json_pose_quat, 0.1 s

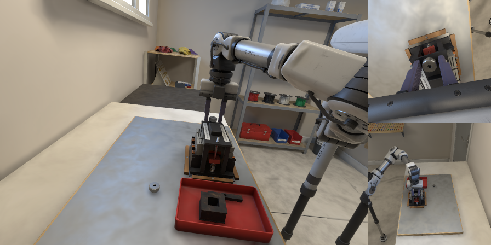R 614 -48 152, 0 0 -100, -100 7 0, 34. Base. Camera 706 539 364, 0 -93 -38, -99 -5 10
{"arm": {"position": [0.614, -0.048, 0.152], "rotation": [0.001, 0.681, -0.732, -0.001], "gripper": 0.034}, "base": [0.000, 0.000, 0.000]}

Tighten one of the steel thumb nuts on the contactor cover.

{"arm": {"position": [0.613, -0.048, 0.152], "rotation": [0.001, 0.847, -0.532, -0.001]}}
